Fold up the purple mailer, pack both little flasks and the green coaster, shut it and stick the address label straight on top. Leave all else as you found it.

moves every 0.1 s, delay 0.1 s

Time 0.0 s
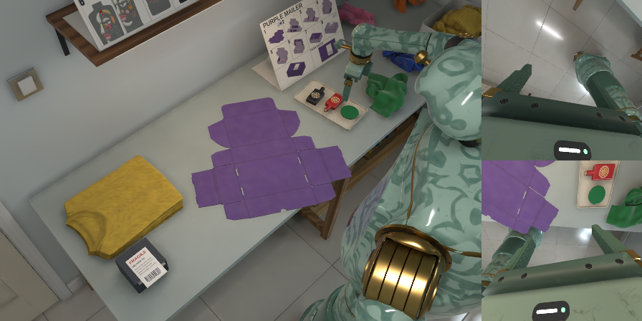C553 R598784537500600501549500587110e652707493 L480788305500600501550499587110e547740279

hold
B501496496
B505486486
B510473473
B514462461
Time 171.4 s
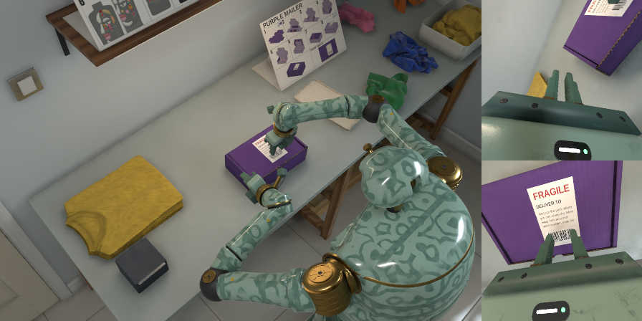C553 R536834507490599511576500565032e613780508 L507820469454545577551584482013e487809371

R503512496
R501512498
R501508499
hold
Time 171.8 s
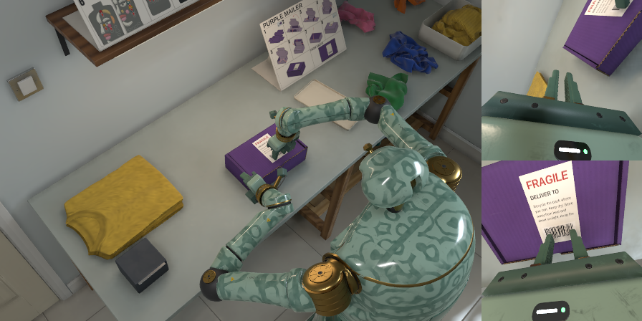C553 R538837506491599511576500565032e615781509 L507820469454545577551584482013e487809371

R501498500
R500486500
R500480500
R501487499
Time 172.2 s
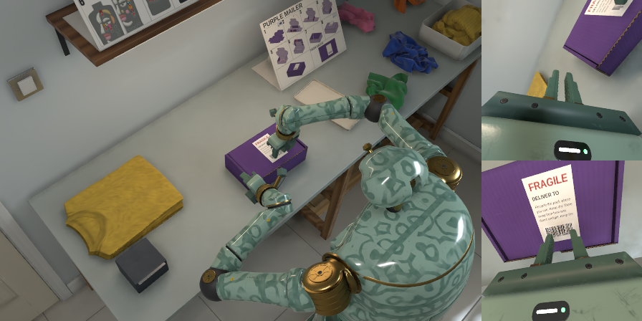C553 R538834506491599511576500565032e615780509 L507820469454545577551584482013e487809371

hold
hold
hold
R500499499
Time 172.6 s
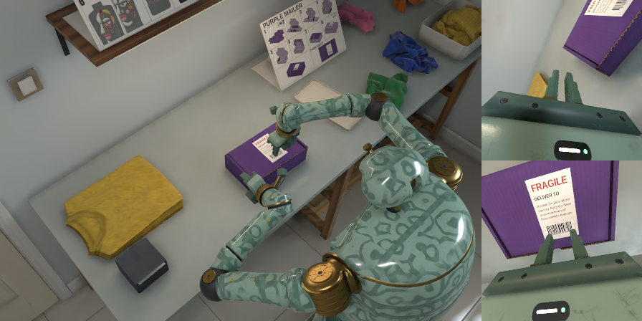C553 R538832506491599511576500565032e615778509 L507820469454545577551584482013e487809371

hold
R499499499
hold
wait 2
R504484502500500500538 L500500500500500500540
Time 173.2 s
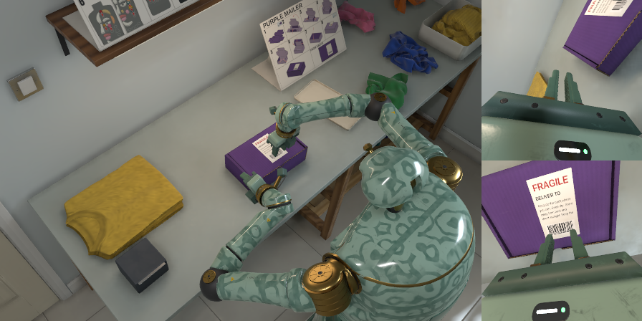C553 R537832506491599511576500565032e614778509 L507820469454545577551584482013e487809371

R509469506499500501500 L500500499500500500540
R518467513 L501499499500500500540
R527473520498500502500 L501499499500500500517
R530477523497500502500
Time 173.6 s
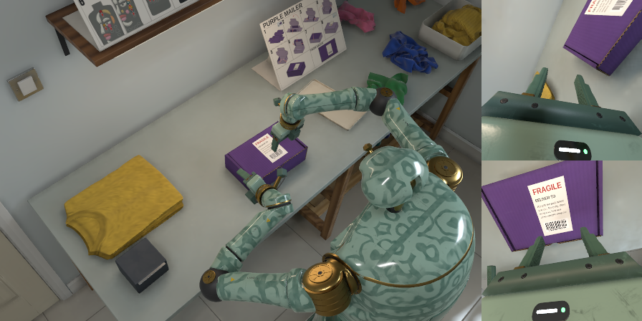C553 R540823508490599510576501565070e619773511 L507820468454545577551584482053e487809371

R531478524497500502500
R531478524498500502500
R529479522498500503500
R519487513
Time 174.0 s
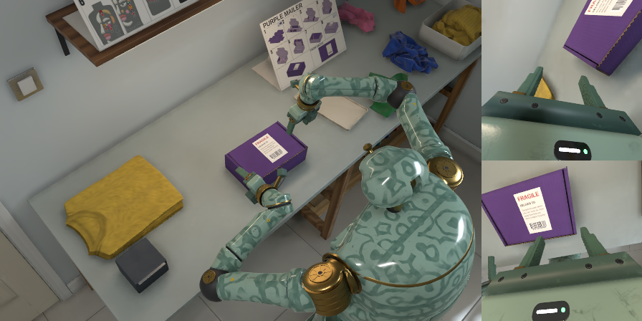C553 R555812519486599507576507565070e634769514 L507820468454545577551584482070e487809371

R507495504
L500500500
hold
hold
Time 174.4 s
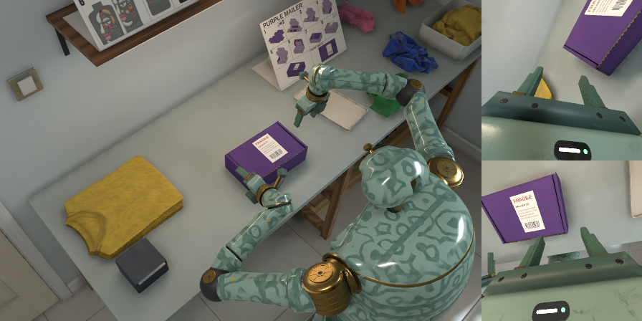C553 R559809523484599505576509565070e639768515 L507820468454545577551584482070e487809371

hold
R500500500
hold
R501500500
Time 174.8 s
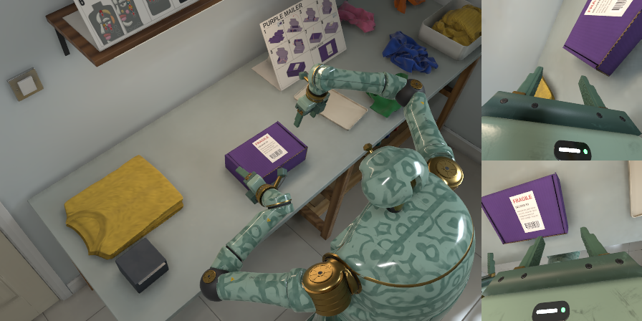C553 R559809523484599505576509565070e639768515 L507820469454545577551584482070e487809371

hold
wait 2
L492486486
L484473473
L481467468
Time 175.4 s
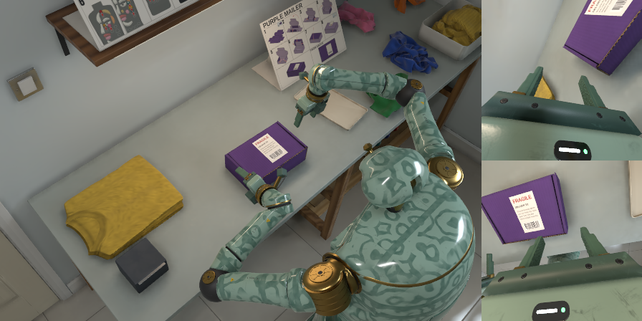C553 R560809523484599505576509565070e639768515 L506818467454545577551584482070e486808369

L483469471
L490480482
hold
L499498499
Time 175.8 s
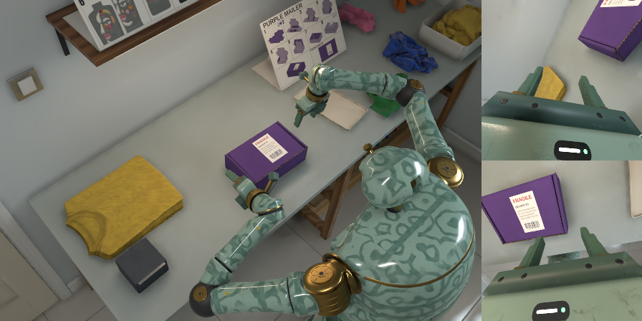C553 R560809523484599505576509565070e639768515 L499807455454545577551584481070e482800357

hold
hold
hold
hold
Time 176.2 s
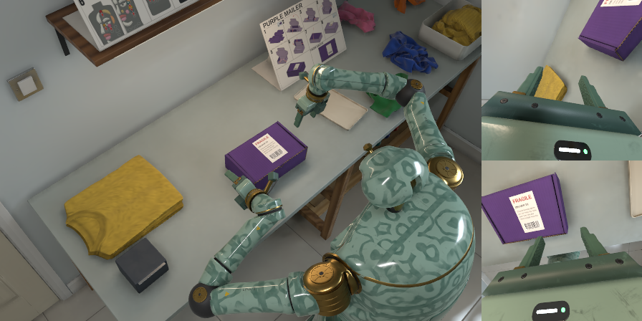C553 R560809523484599505576509565070e639768515 L499806455454545577551584482070e482799357

hold
hold
hold
hold
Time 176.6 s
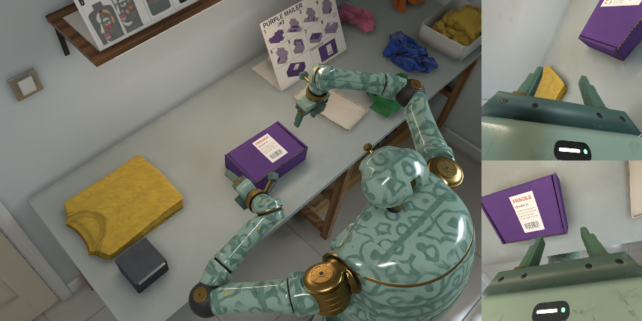C553 R560809523484599505576509565070e639768515 L499806455454545577551584482070e482799357

hold
hold
hold
hold
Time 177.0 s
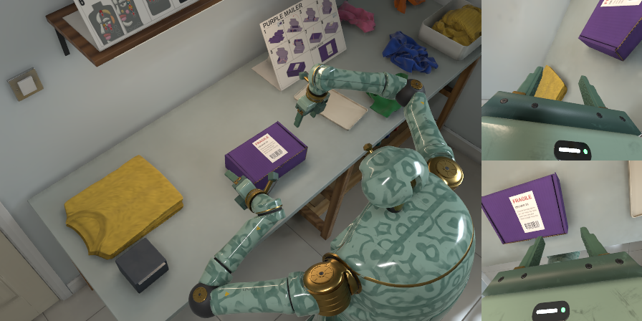C553 R560809523484599505576509565070e639768515 L499806455454545577551584482070e482799357

done
